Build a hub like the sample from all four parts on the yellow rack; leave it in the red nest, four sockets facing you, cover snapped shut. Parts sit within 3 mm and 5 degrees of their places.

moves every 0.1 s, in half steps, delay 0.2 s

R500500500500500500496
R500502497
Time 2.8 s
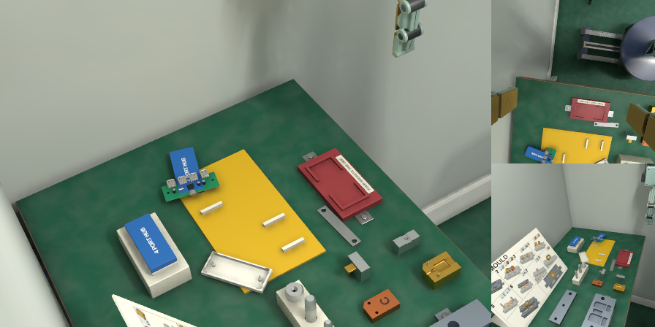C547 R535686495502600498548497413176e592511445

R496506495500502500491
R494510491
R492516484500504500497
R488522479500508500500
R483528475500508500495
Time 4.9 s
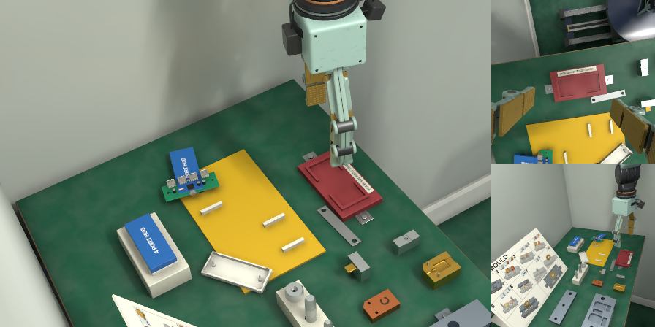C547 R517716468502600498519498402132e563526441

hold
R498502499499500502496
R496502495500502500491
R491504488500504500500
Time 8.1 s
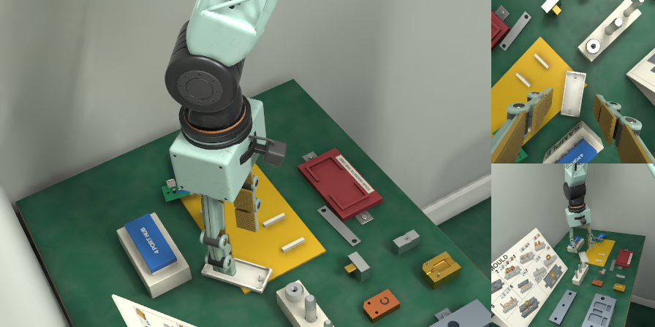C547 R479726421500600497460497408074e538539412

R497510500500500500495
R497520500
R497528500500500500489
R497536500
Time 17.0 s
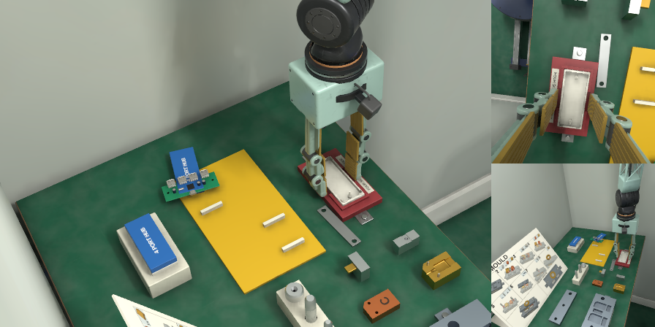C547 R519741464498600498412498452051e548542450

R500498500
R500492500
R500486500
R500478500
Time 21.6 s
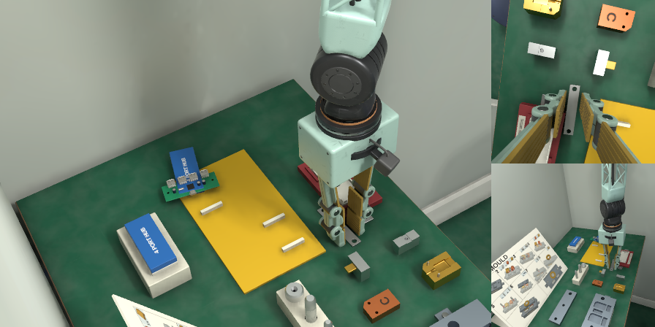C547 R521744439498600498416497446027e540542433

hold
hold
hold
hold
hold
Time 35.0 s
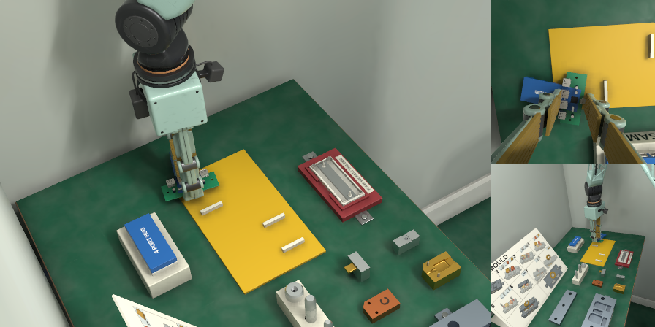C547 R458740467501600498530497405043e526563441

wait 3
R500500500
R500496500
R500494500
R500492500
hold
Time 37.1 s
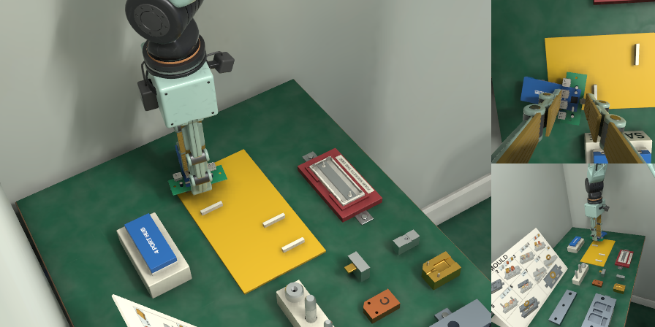C547 R464734464501600498533498406043e531555439

R549500481498488499500
R548500478498488499500
R547500477500486497500
R545498476500486497500
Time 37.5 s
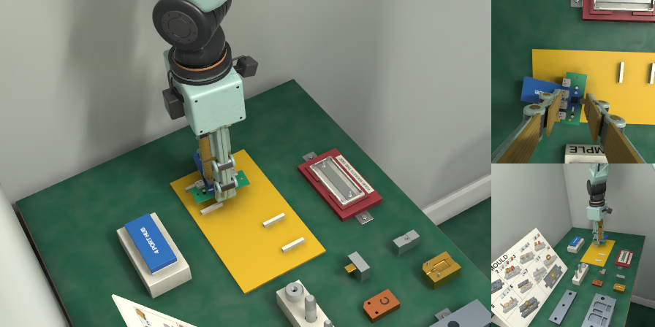C547 R475734460501600498541498409043e534550437

R545500476500486497500
R542502476500488497500
R538502478500490497500
R536500482500490497500
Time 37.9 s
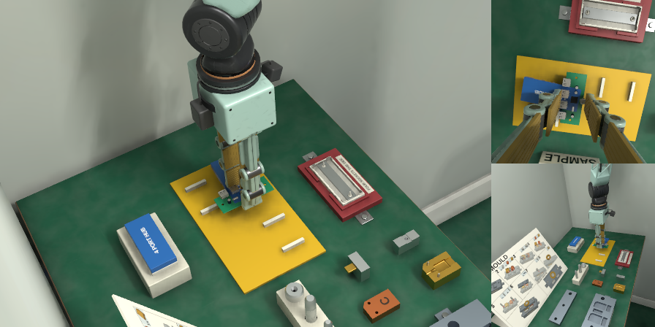C547 R484734455501600499550498413043e537546435

R531506485498492499500
R523512489
R511518495498498499500
R504518498
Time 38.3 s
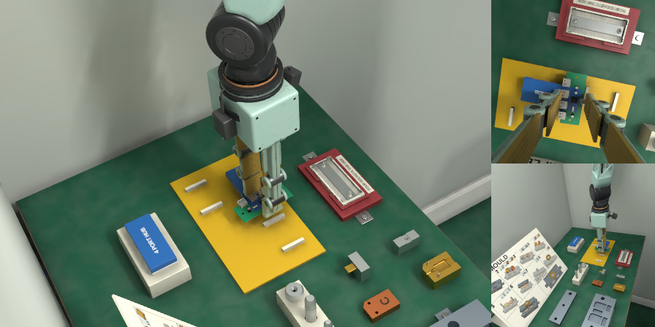C547 R491736452501600499555498416043e539544434

R500516500
R502508501
R502504501
hold
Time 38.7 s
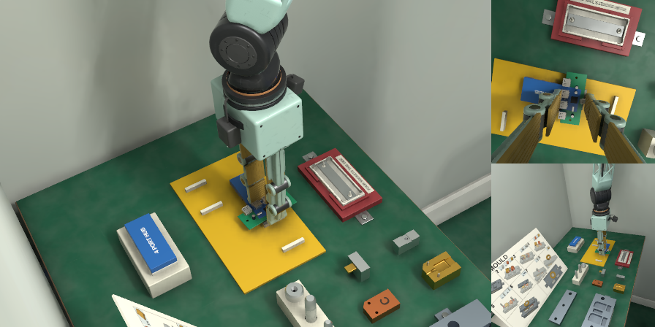C547 R491739452502600498555497417043e537547435

hold
hold
R500498500
R501498498
R502498497
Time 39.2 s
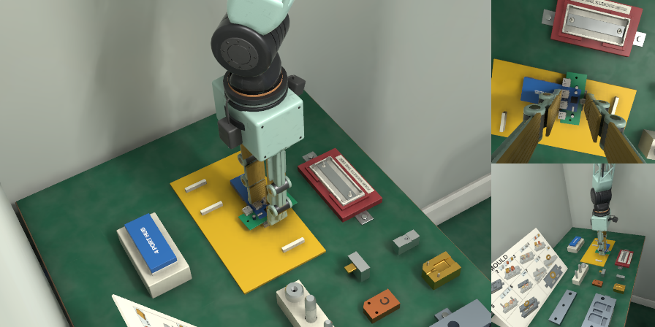C547 R491739452502600498555497417043e537547435

R502498494
R502498494
R502498494
R504500495
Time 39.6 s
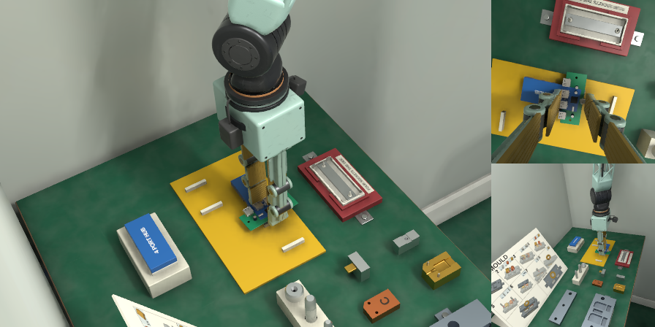C547 R492739451502600498555497417043e537546434

R505500494
R505500494
R505500494
R505500494
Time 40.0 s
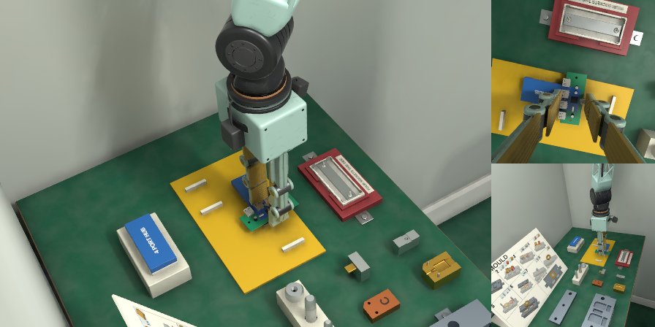C547 R492739451501600499555499416043e537546434

hold
hold
R506500492
hold
R505502489
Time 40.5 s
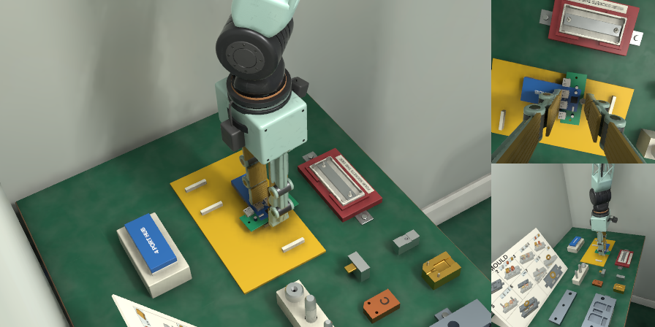C547 R492739451501600499555499416043e537545433

R507504488
hold
R509504487
hold
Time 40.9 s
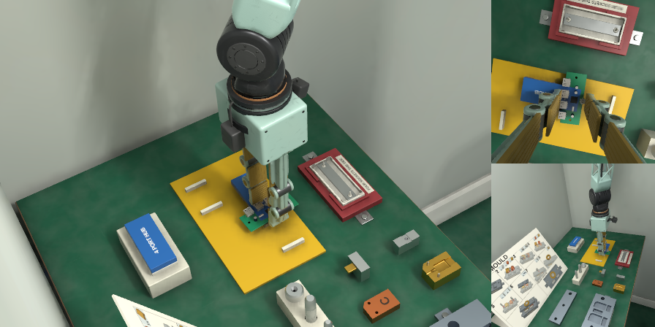C547 R492739451501600500555500416043e537545433

hold
hold
hold
R508504489
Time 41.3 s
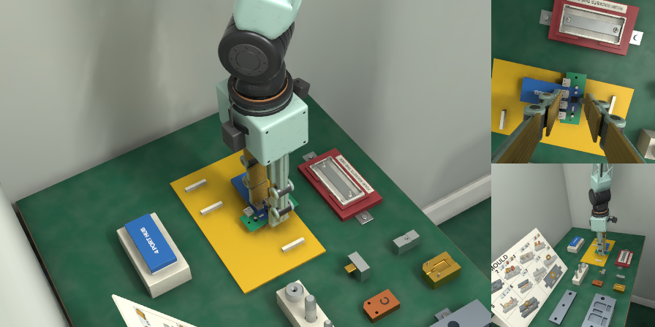C547 R492738450500600501555500416043e537545433

R507506490
R505506494
R504504498
R502504501
R499504502
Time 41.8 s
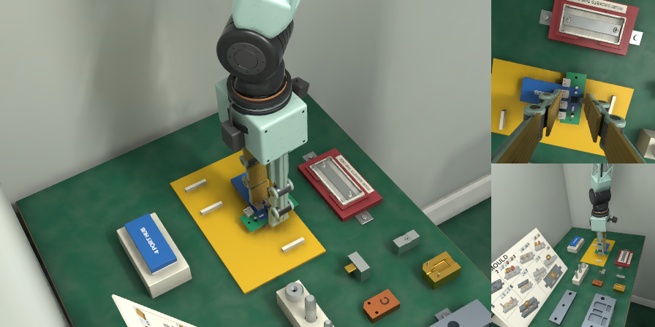C547 R492738451501600499555499416042e537546434

R498504503
hold
hold
hold
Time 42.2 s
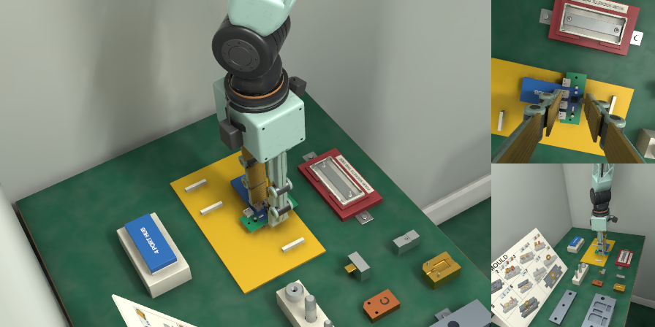C547 R492739451502600498555497417042e537547435

R499496502
R499492502
R499488502
R499486502
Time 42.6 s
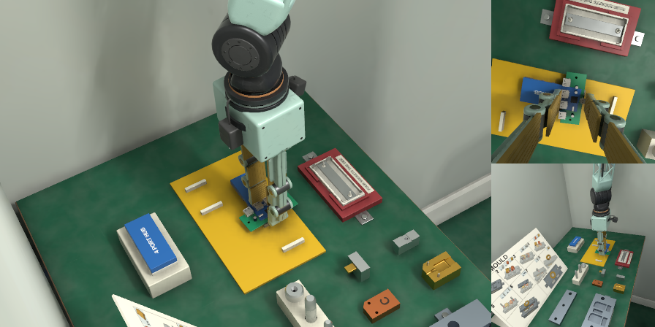C547 R492739451502600498555497417042e537546435

R500488503
R500490503
R500496500500502500500
R500500500500506500500
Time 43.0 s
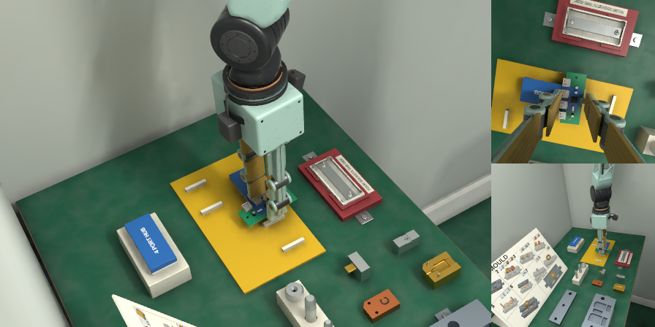C547 R492736452502600498555497417042e539544434

R498502499500512500500
R497500498500518500500
R494500495500522500500
R492500494500528500500
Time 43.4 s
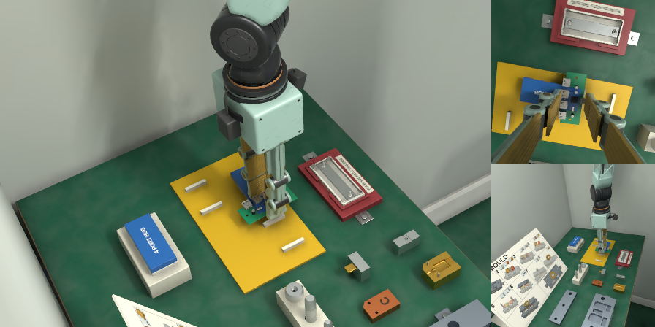C547 R491736452502600498549497413042e539544434

R492500491500532500500
R491500488500536500500
R491500488500536500500
R491500488500536500500
